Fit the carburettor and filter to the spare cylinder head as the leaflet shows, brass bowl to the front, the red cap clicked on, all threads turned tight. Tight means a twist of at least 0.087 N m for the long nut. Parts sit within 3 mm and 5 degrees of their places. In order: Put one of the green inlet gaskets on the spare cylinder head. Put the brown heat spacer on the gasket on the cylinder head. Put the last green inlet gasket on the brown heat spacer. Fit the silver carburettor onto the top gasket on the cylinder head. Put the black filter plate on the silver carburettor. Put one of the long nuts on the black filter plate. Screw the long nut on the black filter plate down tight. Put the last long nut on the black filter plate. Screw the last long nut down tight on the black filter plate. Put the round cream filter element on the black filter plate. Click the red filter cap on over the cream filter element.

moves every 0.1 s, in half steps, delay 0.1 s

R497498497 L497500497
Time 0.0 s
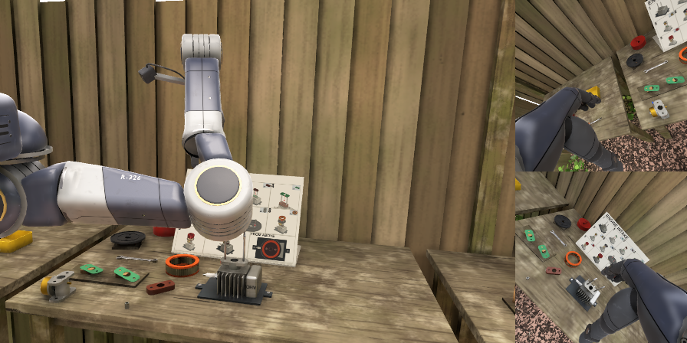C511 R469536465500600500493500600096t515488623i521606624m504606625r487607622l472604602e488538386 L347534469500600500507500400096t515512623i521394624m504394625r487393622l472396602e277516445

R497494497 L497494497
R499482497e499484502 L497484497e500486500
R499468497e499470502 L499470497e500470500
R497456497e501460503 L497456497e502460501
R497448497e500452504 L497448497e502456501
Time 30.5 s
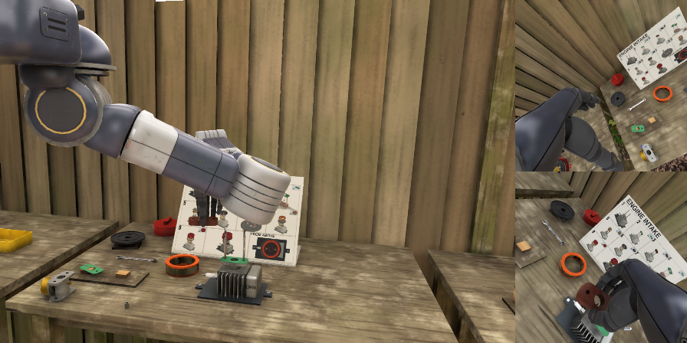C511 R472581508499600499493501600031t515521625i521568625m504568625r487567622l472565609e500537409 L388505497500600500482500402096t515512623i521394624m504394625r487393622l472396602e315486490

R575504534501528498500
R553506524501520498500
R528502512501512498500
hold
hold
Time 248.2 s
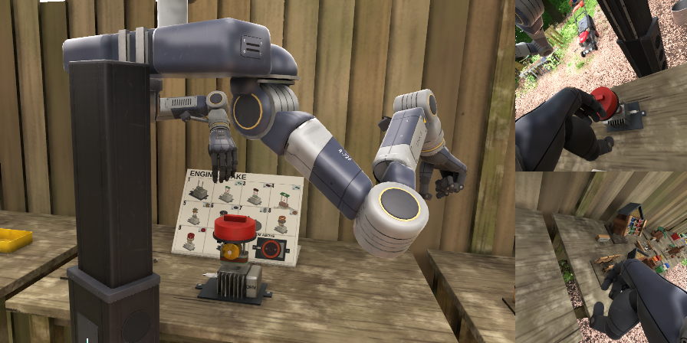C511 R602558473500600500587500549011t517529607i518566608m506544574r490540566l479539559e552548400 L471561543501600498478502597034t515477624i522428625m504428626r488428621l472426609e393518579

hold
L498500499
L498500499500500500500
hold
hold
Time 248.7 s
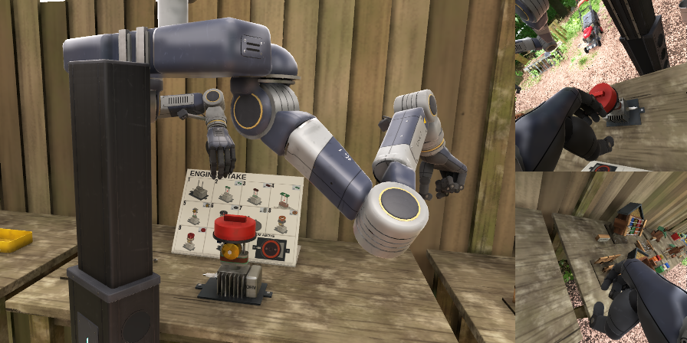C511 R602558473500600500587500549011t517529607i518566608m506544574r490540566l479539559e552548400 L470560546500600498474502597034t515477624i522428625m504428626r488428621l472426609e391518578

L497500497
hold
hold
hold
hold
hold
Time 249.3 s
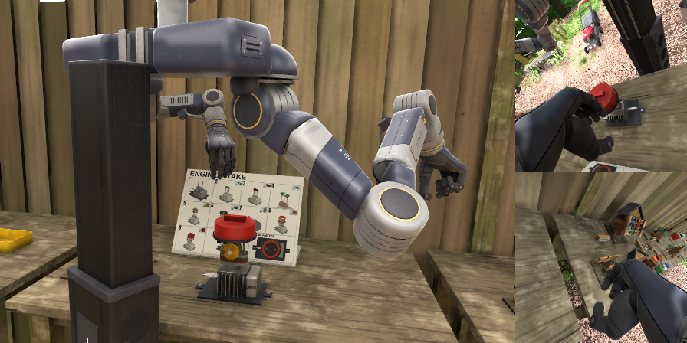C511 R602558473500600500587500549011t517529607i518566608m506544574r490540566l479539559e552548400 L470560546500600498474502597034t515477624i522428625m504428626r488428621l472426609e391518578

hold
hold
hold
hold
hold
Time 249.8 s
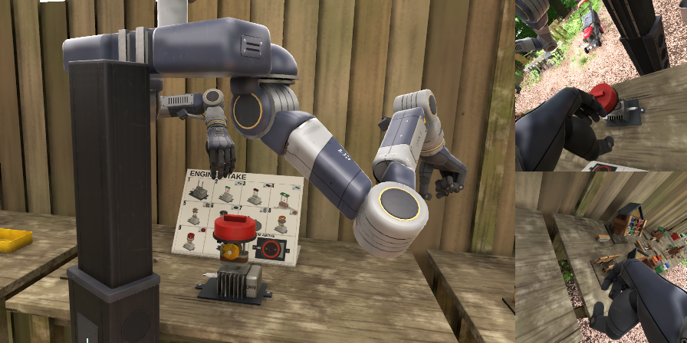C511 R602558473500600500587500549011t517529607i518566608m506544574r490540566l479539559e552548400 L470560546500600498474502597034t515477624i522428625m504428626r488428621l472426609e391518578

done
